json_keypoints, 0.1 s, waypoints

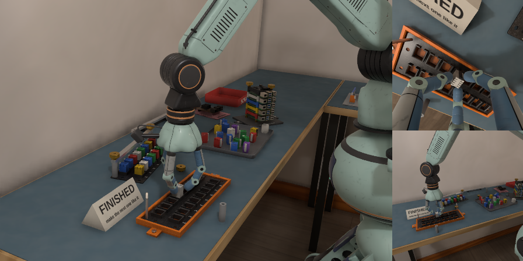R 344 384 44, 0 0 -100, 5 -100 0, 24, tips 0 -18 147, 18 11 147, -18 11 147. Base. Camera -42 1104 465, 41 -85 -34, -89 -45 5
{"arm": {"points": [344.2, 383.7, 164.1, 343.0, 406.1, 44.2, 345.3, 362.2, 44.0], "thumb": [0.0, -18.2, 146.5], "index": [17.8, 10.6, 146.6], "middle": [-18.0, 11.0, 146.8]}, "base": [0.0, 0.0, 0.000]}

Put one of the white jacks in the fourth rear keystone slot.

{"arm": {"points": [344.0, 383.5, 179.6, 342.8, 407.2, 59.7, 345.1, 360.9, 59.5], "thumb": [0.0, -21.2, 146.5], "index": [19.0, 11.1, 146.7], "middle": [-18.7, 11.5, 146.8]}, "base": [0.1, 0.2, 0.000]}
